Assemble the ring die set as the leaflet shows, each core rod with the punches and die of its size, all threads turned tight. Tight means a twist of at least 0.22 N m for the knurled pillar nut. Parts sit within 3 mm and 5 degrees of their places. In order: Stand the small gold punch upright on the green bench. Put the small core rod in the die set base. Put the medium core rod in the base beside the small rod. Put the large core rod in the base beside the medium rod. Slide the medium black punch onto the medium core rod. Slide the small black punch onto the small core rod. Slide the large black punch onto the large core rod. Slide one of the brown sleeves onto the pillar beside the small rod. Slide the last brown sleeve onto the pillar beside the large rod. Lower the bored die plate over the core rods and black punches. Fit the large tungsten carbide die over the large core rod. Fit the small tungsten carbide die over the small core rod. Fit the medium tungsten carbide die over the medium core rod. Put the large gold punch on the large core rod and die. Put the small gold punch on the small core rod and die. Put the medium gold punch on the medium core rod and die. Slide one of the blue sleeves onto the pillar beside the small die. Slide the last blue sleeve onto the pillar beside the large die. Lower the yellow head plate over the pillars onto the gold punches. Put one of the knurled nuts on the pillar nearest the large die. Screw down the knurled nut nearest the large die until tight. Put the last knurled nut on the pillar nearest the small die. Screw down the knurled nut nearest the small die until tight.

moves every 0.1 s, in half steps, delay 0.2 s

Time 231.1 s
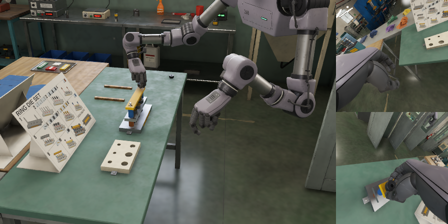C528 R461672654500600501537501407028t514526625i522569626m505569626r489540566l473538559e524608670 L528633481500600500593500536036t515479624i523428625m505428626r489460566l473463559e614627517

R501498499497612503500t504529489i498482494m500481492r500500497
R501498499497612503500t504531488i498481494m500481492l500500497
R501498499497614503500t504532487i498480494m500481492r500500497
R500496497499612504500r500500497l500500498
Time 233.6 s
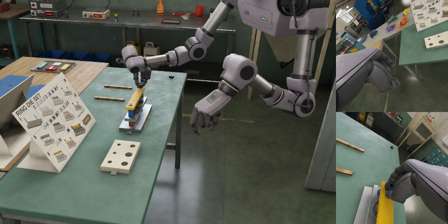C528 R460672654500600500548500588025t515527624i522567626m505566626r488543556l472540551e529617638 L529633481500600500593500536036t515479624i523428625m505428626r489460566l473463559e614627517

R499498499500412500500i500501500
R503500497500392500500t500500499i500501500m500500499
R503502497500386500500t500498500i500503500m500502500
R503502500501388501500t500494500i501506500m500507499r500499503l500499502
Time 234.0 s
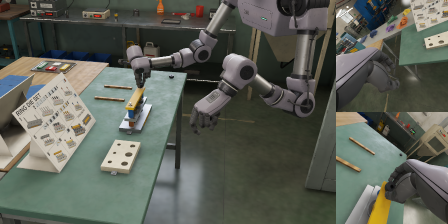C528 R460672654500600499515501599029t515524624i522569625m505569626r488543556l472540551e537621639 L528633481500600500593500536036t515479624i523428625m505428626r489460566l473463559e614627517

R503500500501390501500i500504500r500499505l501498505
R503500500500388500500t500497500m500503499r500499505l501498506
R503502500500386500500r500499506l500499505
R503502500499386501500t500501500m500499500r500499505l500500504
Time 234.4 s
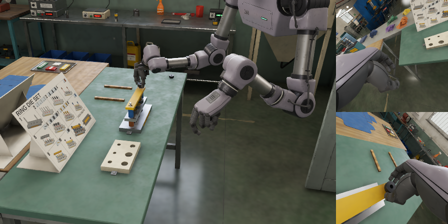C528 R460672654500600500440500580039t515520624i523574625m505574625r488542558l473539553e556627650 L528633481500600500593500536036t515479624i523428625m505428626r489460566l473463559e614627517

R503500500497390500500r500499504
R501500501497386500500
R501500501497386500500
R501502501499388499500
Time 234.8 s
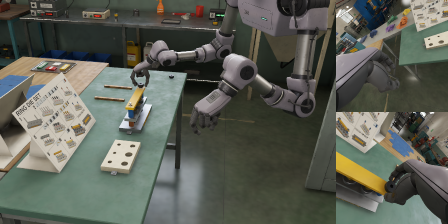C528 R461672654500600501401500512039t515520624i523574625m505574625r489541565l473538559e564624670 L529633481500600500593500536036t515479624i523428625m505428626r489460566l473463559e614627516

R501502501497390497500
R500500503497390497500
R499498504497390497500
R499500501497390497500
